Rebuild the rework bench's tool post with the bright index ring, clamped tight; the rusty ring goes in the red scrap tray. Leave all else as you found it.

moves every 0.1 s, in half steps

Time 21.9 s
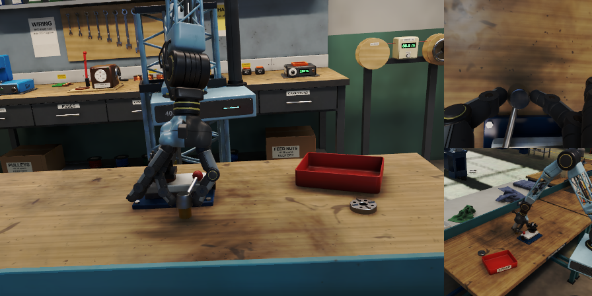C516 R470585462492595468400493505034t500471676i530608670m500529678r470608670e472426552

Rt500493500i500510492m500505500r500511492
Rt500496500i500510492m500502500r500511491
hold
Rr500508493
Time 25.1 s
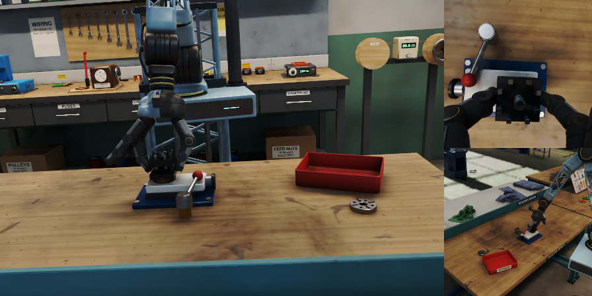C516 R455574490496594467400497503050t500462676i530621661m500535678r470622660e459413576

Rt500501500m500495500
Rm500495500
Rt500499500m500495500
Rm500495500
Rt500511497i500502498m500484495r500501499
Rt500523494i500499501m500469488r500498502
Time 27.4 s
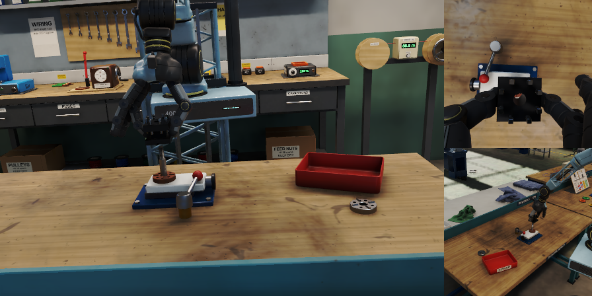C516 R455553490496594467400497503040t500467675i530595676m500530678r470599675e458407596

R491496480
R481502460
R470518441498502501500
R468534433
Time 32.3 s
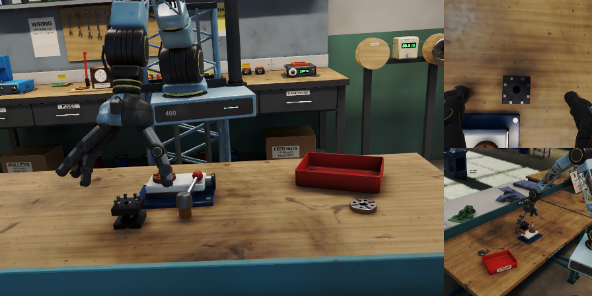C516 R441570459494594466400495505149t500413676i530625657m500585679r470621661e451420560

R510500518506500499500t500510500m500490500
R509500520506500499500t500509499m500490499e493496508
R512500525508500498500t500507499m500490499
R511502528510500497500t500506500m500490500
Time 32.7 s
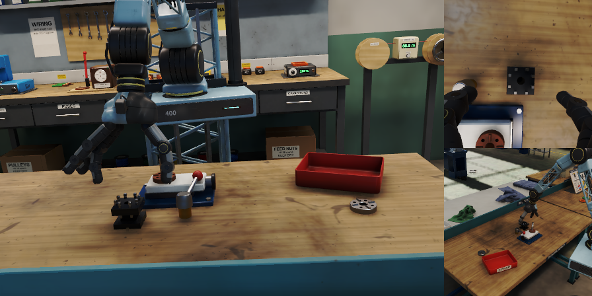C516 R443570464495596471400496505124t500424676i530625657m500571678r470621661e450420562

R514502529511498499500t500506500m500490500
R515502531511498499500t500507500m500489500
R516500530510500497500t500508500m500489500
R515500531510500497500t500508500m500489500
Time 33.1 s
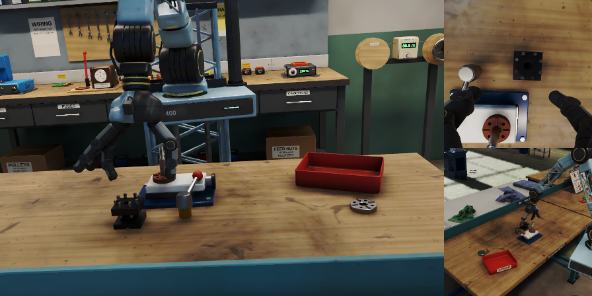C516 R446571470496597478400497504104t500431676i530625657m500558678r470621661e450419564

R515500531512500498500t500509500m500489500
R515502531512500498500t500509500m500488496
R516502530511498499500t500509500m500488491
R515502531510498497500t500509500m500495496
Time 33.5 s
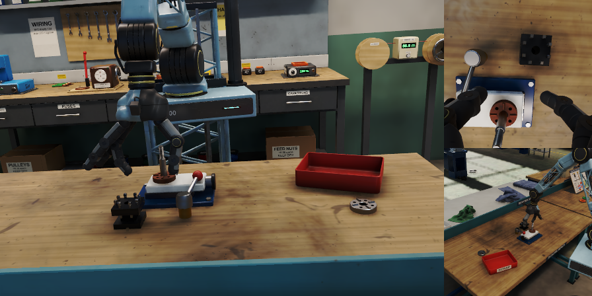C516 R449571476498599485400498503082t500439676i530625657m500545676r470621661e451418565

R515502531510500497500t500509500m500497495
R514502529511500499500t500509498m500499497
R514500529511500499500t500510494
R513500527510500497500t500508493
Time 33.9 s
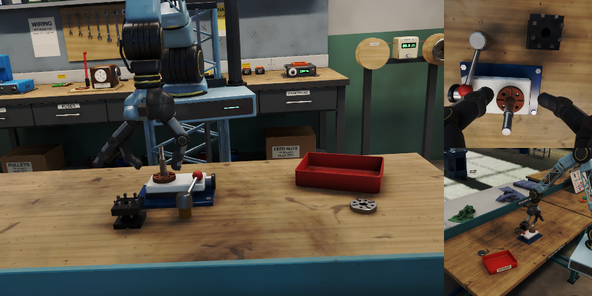C516 R452571484499600493400499503065t500452674i530625657m500540669r470621661e451417566

R511502524508498498500t500506501i500497503m500492498r500503498
R511504519508498498500t500500499i500501500m500501500r500504496
R510504518506500499500t500502496m500501500
R507504512504500500500t500505497i500498502m500495499r500499501
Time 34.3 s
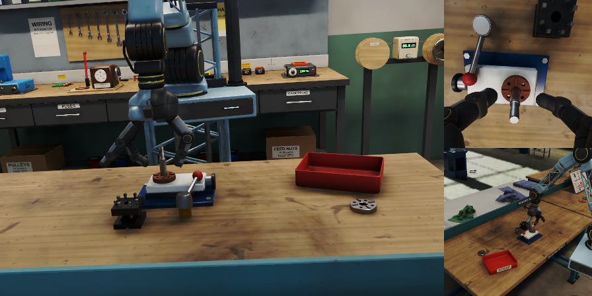C516 R455572488501600498400501502058t500457671i530625657m500538668r470623658e451417567

R505502509504500500500t500500497i500499500m500502500r500501499
R503502505t500499497i500501499r500501499
Rt500499497i500503497
hold
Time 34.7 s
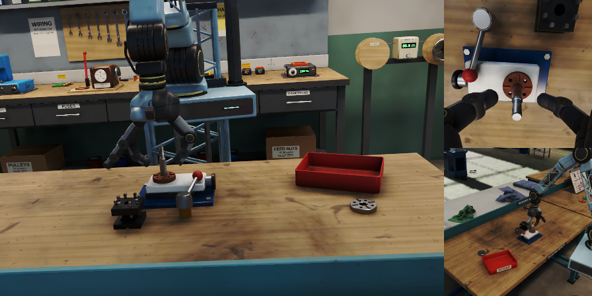C516 R455572490501600500400501502058t500459666i530622659m500540668r470624657e452417566

hold
R500526500
R501552502
R500550500
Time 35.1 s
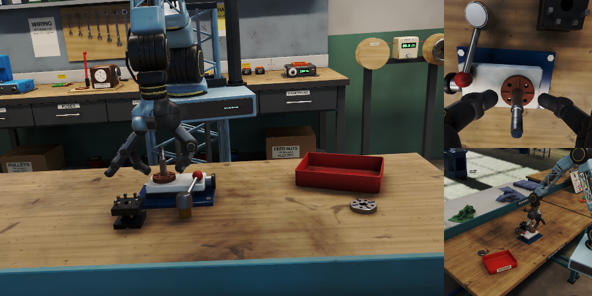C516 R455580490501600500400501502058t500458666i530622659m500540668r470625657e451419562

R500528500t500501498i500503497m500499498
R498514501t500502499i500502498m500496499r500499501
R500510500t500501498i500503497m500499498r500500501
R500508500t500502500i500503497m500498500
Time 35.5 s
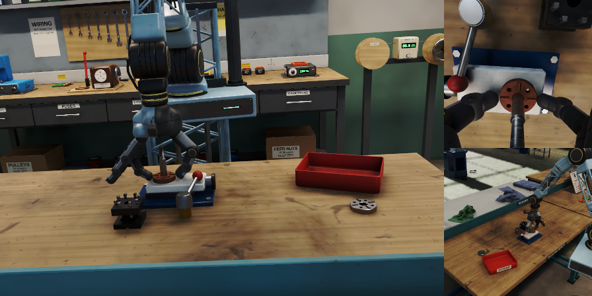C516 R456582490501600500400501502055t500460664i530621660m500538666r470625657e451421559

R498510501500500500500t500506500i500501499m500491498r500496504
R498510501t500512497i500498502m500481494r500494505
Rt500518494i500494504m500472489r500492507
R499510498t500518494i500493506r500492506
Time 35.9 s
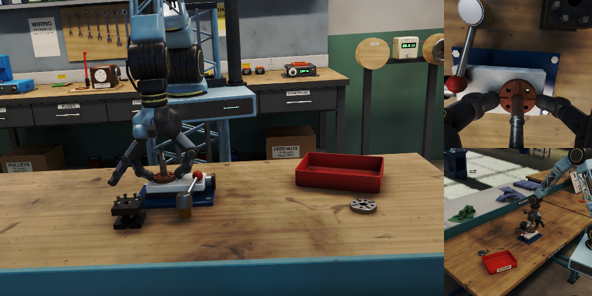C516 R455583490502600500400502502049t500462662i530616664m500534665r470618663e451421559

Rt500519494i500492506m500472489r500492506
R500508500t500520494i500492505m500470488r500492506
Rt500521492i500493505m500470486r500492505
R500506500i500494504r500494504
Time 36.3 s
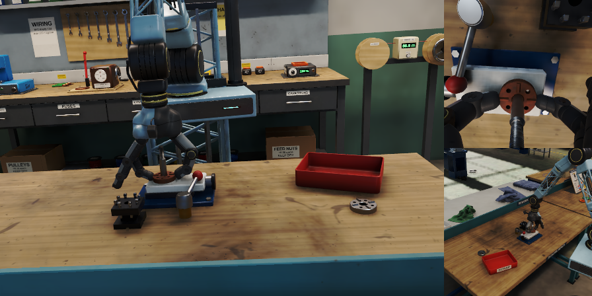C516 R455583490501600500400501502048t500463662i530608670m500534664r470607670e451421559

R500502500i500494503
R500496500i500498501r500496502
R499490498i500498501r500497502
R499470498i500496502r500497502
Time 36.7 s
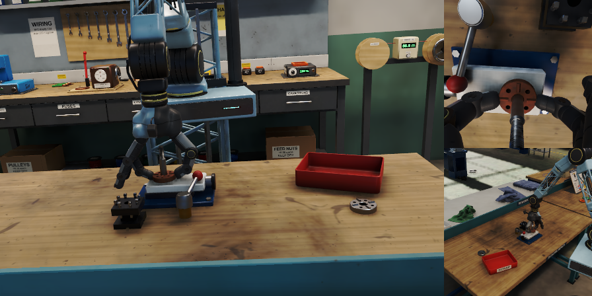C516 R455582490501600500400501502048t500462662i530603673m500534664r470604673e451421559

R500446500i500497502r500497501
R500420500i500497501r500499500e498470558
R499406498
R499414498r500497501
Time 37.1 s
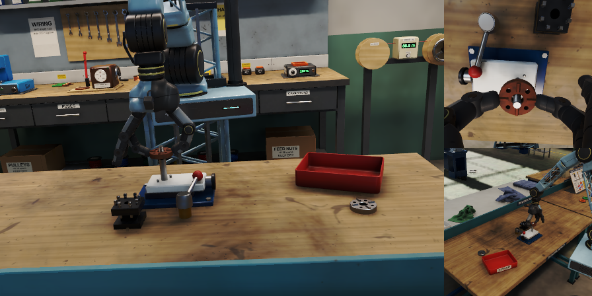C516 R455565489501600499400501502048t500462662i530599674m500534664r470602673e452415570

R500434500i500497501
R500464500i500496502r500495502
Ri500496502r500495502
hold
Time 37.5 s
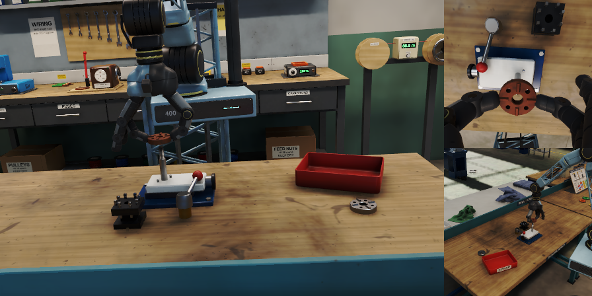C516 R455558490501600500400501502048t500462662i530595676m500534664r470596676e452413576

hold
R517492502498490501500
R536484503495480503500
R553484505493472504500
